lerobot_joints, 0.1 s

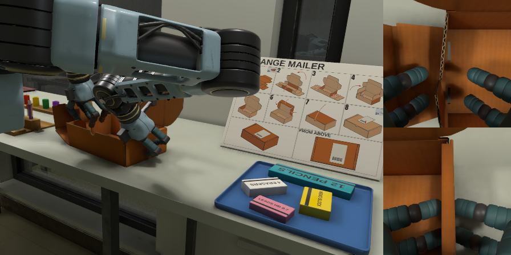R joints 83 40 -106 127 -143 80 9, 450 -103 877, 57 -2 -82, -4 -100 0, 7, tips 19 -11 106, 19 12 107, -19 13 107, -19 -9 105. L joints 113 38 -123 121 -98 63 -10, 438 121 912, 24 -1 -97, -4 -100 0, 40, tips 18 28 116, 19 -28 117, -19 -28 117, -19 28 117. Torso joints 683. Base. Camera -158 -618 1174, 81 52 -27, 55 -83 5
{"right_j1.pos": 82.7, "right_j2.pos": 40.1, "right_j3.pos": -106.2, "right_j4.pos": 127.0, "right_j5.pos": -143.0, "right_j6.pos": 80.3, "right_j7.pos": 9.1, "right_grip.pos": 6, "right_thumb_x.pos": 18.7, "right_thumb_y.pos": -10.8, "right_thumb_z.pos": 105.7, "right_index_x.pos": 18.6, "right_index_y.pos": 12.4, "right_index_z.pos": 106.5, "right_middle_x.pos": -18.6, "right_middle_y.pos": 12.7, "right_middle_z.pos": 107.5, "right_ring_x.pos": -18.6, "right_ring_y.pos": -9.1, "right_ring_z.pos": 105.2, "left_j1.pos": 113.1, "left_j2.pos": 38.3, "left_j3.pos": -122.7, "left_j4.pos": 120.7, "left_j5.pos": -97.9, "left_j6.pos": 62.6, "left_j7.pos": -10.3, "left_grip.pos": 36, "left_thumb_x.pos": 18.3, "left_thumb_y.pos": 28.4, "left_thumb_z.pos": 116.2, "left_index_x.pos": 18.6, "left_index_y.pos": -27.9, "left_index_z.pos": 117.0, "left_middle_x.pos": -18.6, "left_middle_y.pos": -27.8, "left_middle_z.pos": 116.8, "left_ring_x.pos": -18.6, "left_ring_y.pos": 28.1, "left_ring_z.pos": 116.9, "t1.pos": 682.9, "forward.pos": 0.0, "left.pos": 0.0, "turn_left.pos": 0.0}

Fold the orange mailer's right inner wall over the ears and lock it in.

{"right_j1.pos": 82.5, "right_j2.pos": 39.8, "right_j3.pos": -105.8, "right_j4.pos": 125.9, "right_j5.pos": -141.8, "right_j6.pos": 79.7, "right_j7.pos": 8.4, "right_grip.pos": 5, "right_thumb_x.pos": 18.7, "right_thumb_y.pos": -10.3, "right_thumb_z.pos": 105.6, "right_index_x.pos": 18.6, "right_index_y.pos": 11.4, "right_index_z.pos": 107.6, "right_middle_x.pos": -18.6, "right_middle_y.pos": 9.9, "right_middle_z.pos": 106.1, "right_ring_x.pos": -18.6, "right_ring_y.pos": -6.4, "right_ring_z.pos": 103.7, "left_j1.pos": 118.5, "left_j2.pos": 43.8, "left_j3.pos": -118.5, "left_j4.pos": 122.1, "left_j5.pos": -88.9, "left_j6.pos": 67.4, "left_j7.pos": -15.4, "left_grip.pos": 36, "left_thumb_x.pos": 18.3, "left_thumb_y.pos": 29.4, "left_thumb_z.pos": 114.2, "left_index_x.pos": 18.6, "left_index_y.pos": -30.0, "left_index_z.pos": 116.0, "left_middle_x.pos": -18.6, "left_middle_y.pos": -29.8, "left_middle_z.pos": 115.8, "left_ring_x.pos": -18.6, "left_ring_y.pos": 30.1, "left_ring_z.pos": 115.9, "t1.pos": 682.4, "forward.pos": -0.1, "left.pos": 0.0, "turn_left.pos": 0.0}
